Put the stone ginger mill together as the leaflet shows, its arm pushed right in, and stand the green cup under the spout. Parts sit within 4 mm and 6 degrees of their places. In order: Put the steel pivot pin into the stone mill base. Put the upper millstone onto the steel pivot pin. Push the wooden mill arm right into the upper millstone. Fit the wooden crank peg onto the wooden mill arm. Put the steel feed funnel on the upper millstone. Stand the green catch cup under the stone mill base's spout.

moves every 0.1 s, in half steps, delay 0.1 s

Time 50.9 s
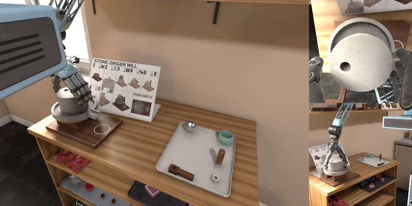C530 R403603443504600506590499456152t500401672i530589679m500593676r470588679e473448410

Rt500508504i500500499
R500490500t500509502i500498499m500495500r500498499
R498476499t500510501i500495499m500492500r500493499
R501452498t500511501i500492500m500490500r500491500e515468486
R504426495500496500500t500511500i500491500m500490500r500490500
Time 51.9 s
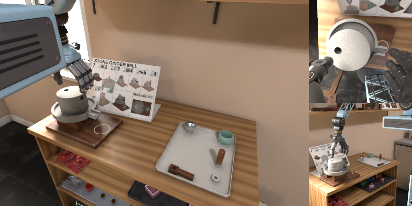C530 R416585435502600506597499474117t500426676i530568678m500566678r470567678e488430398

R592524443498464499500t500508500i500489500m500489500r500489500e566496461
R592530443498466499500t500508499i500489500m500489500r500489500e566502461
R594532443496466499500t500509499i500489500m500488500r500489500e562506462
R594534443496466499500t500510500i500489500m500488500r500488500e553502463
R589532444498466499500t500510500i500488500m500488500r500488500e549500462
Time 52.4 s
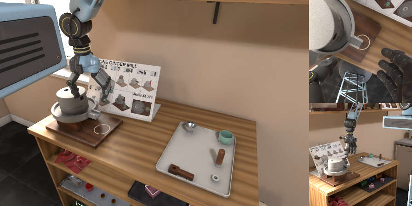C530 R438592421502600505600498504092t500436676i530553678m500551678r470552678e502430390

R589532444498466499500t500511500i500488500m500488500r500488500e547502461
R591532445498466499500t500510500i500488500m500490500r500489500e545502462
R594534443499466497500t500510500i500495500m500495500r500495500e542502464
R591534445499466497500t500511500i500495500m500496500r500496500e540504465
R589532444498466499500t500512500i500496500e538504464
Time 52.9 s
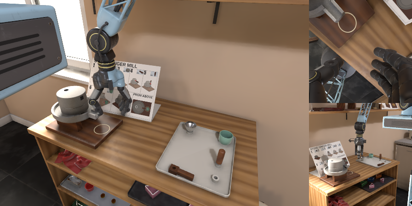C530 R463601407501600504594498535063t500450676i530537678m500535678r470536678e514431380

R591532445498466499500t500512500e535504466
R592534443499466497500t500507499i500495499m500496499r500495499e534508467
R591534445499466497500t500501500i500499500m500500499r500499500e532510469
R591532445499466497500t500502500m500501500e533510467
R591532445499466497500t500502500r500502500e533512467
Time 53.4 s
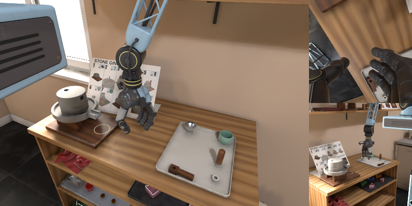C530 R489611390500600504575497566047t500462676i530532678m500532677r470532678e526433368

R589532444499466497500i500501500e529514470
R589534444499466497500e533516465
R588532446499468497500
R585530449499470497500
R570524456499474497500
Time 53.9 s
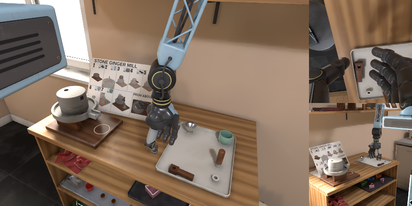C530 R511619377501600503553497584047t500464676i530533678m500534678r470533678e533437361

R549518468501480498500
R529510483501490498500
R511504493
hold
hold
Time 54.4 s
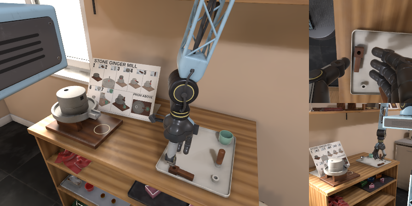C530 R523623370501600504540496591047t500464676i530533678m500534678r470534678e537439356

hold
R503502499500504500500
R502508501500510500500
R501516503500520500500
R504530501500526500500
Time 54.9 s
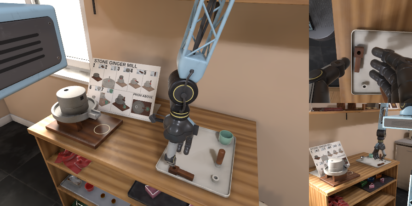C530 R523624370502600504543496590047t500464676i530533678m500534678r470534678e537440356

R506558502500524500500e525564488
R506578502500520500500e527586488
R509556510500522500500e517560493
R516520516501526498500e504524499
R516500516501522498500
